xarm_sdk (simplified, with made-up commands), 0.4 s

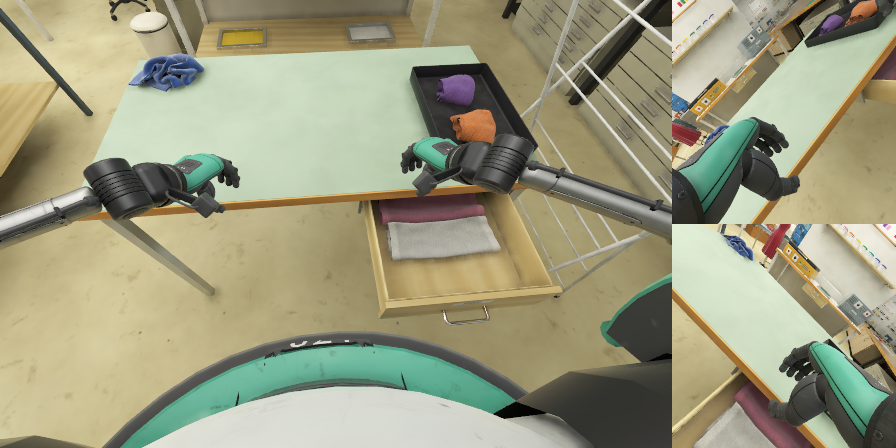R 450 -212 903, 14 4 -99, 96 24 15, 44, tips 15 17 124, 21 76 125, 4 77 125, -13 77 122, -28 79 109. L 450 181 900, 13 -6 -99, -91 38 -15, 44, tips 15 -17 125, 21 -76 126, 4 -77 125, -12 -77 121, -28 -79 109. Base. Head -6 57. Camera 89 -6 1368, 50 -6 -87, -10 -99 1
right.set_servo_cartesian([449.9, -212.0, 902.7, 171.5, -0.1, 104.2])
right.set_gripper_position(392)
right.move_thumb(15.1, 17.1, 124.0)
right.move_index(20.9, 76.0, 125.2)
right.move_middle(3.8, 76.7, 125.4)
right.move_ring(-12.8, 76.6, 121.8)
right.move_little(-27.5, 79.1, 109.5)
left.set_servo_cartesian([449.6, 180.6, 900.0, -171.6, 0.0, -112.9])
left.set_gripper_position(393)
left.move_thumb(15.0, -17.2, 124.7)
left.move_index(20.7, -76.5, 125.5)
left.move_middle(4.1, -76.7, 125.2)
left.move_ring(-12.3, -77.0, 121.4)
left.move_little(-27.9, -78.7, 109.3)
base.move(0.0, 0.0, 0.0)
head.move(-5.8, 57.2)

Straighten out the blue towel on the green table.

right.set_servo_cartesian([449.8, -212.5, 902.6, 171.4, -0.2, 104.2])
right.set_gripper_position(395)
right.move_index(20.8, 75.8, 125.2)
right.move_ring(-12.7, 76.4, 121.8)
right.move_little(-27.6, 79.2, 109.4)
left.set_servo_cartesian([449.7, 180.3, 900.2, -171.6, 0.0, -112.9])
left.set_gripper_position(394)
left.move_thumb(15.1, -17.8, 124.7)
left.move_middle(4.1, -77.3, 125.3)
left.move_little(-27.8, -78.9, 109.3)
base.move(-1.2, 69.9, 0.0)
head.move(-5.8, 57.1)
